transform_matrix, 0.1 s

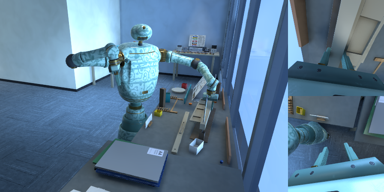R 320 -340 380, 10 16 -98, 84 -55 0, 51. L 572 318 124, -1 1 -100, -87 -49 0, 34. Base. Camera 1404 -936 744, -75 56 -35, 59 81 2
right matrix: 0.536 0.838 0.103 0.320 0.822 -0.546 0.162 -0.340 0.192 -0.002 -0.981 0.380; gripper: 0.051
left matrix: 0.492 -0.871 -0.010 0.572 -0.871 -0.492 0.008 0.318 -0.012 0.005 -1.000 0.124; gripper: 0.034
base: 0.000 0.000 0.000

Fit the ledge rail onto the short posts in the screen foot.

right matrix: 0.536 0.838 0.104 0.320 0.822 -0.546 0.162 -0.340 0.193 -0.002 -0.981 0.380
left matrix: 0.493 -0.870 -0.019 0.570 -0.870 -0.493 0.016 0.319 -0.023 0.009 -1.000 0.102; gripper: 0.000
